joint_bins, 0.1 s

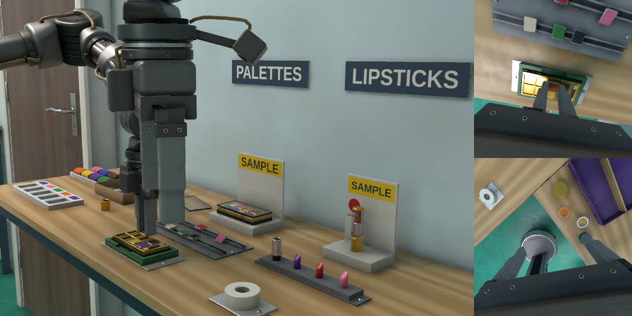R joints 140 38 -128 109 -75 34 153, 479 -323 1083, 0 0 -100, 0 -100 0, 110. L joints 106 21 -114 102 -70 11 13, 522 168 888, 0 0 -100, 40 -92 0, 19. Torso joints 675. Camera 409 -807 1207, 28 94 -19, 96 -29 0

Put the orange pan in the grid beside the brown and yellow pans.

128 128 128 128 128 128 128 255 127 128 128 128 128 127 128 36 128
